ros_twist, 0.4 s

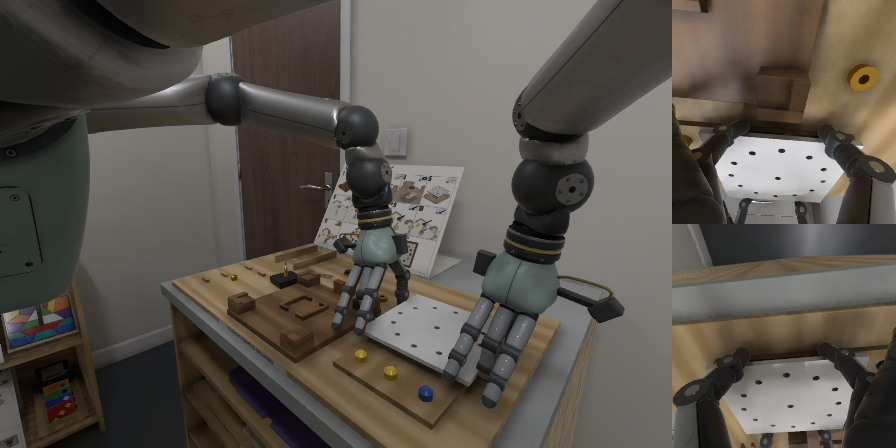R 519 -339 37, 0 12 -99, -100 1 0, 72, tips 0 -46 145, 23 103 129, 0 44 147, -23 103 129. L 517 -156 35, 0 -21 -98, 100 3 0, 72, tips 0 46 145, 23 -103 129, 0 -44 147, -23 -103 129. Base. Camera 93 -452 303, 69 69 -22, 71 -71 0

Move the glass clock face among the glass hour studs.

right_twist: {linear: {x: -0.001, y: -0.002, z: -0.003}, angular: {x: 0.00, y: 0.00, z: 0.00}}
right_gripper: {position: 0.073}
right_thumb: {thumb_x: 0.000, thumb_y: 0.000, thumb_z: 0.000}
right_index: {index_x: 0.000, index_y: 0.000, index_z: 0.000}
right_middle: {middle_x: 0.000, middle_y: 0.000, middle_z: 0.000}
right_ring: {ring_x: 0.000, ring_y: 0.000, ring_z: 0.000}
left_twist: {linear: {x: -0.002, y: -0.002, z: -0.002}, angular: {x: 0.00, y: 0.00, z: 0.00}}
left_gripper: {position: 0.074}
left_thumb: {thumb_x: 0.000, thumb_y: 0.000, thumb_z: 0.000}
left_index: {index_x: 0.000, index_y: 0.000, index_z: 0.000}
left_middle: {middle_x: 0.000, middle_y: 0.000, middle_z: 0.000}
left_ring: {ring_x: 0.000, ring_y: 0.000, ring_z: 0.000}
cmd_vel: {linear: {x: 0.000, y: 0.000}, angular: {z: 0.000}}
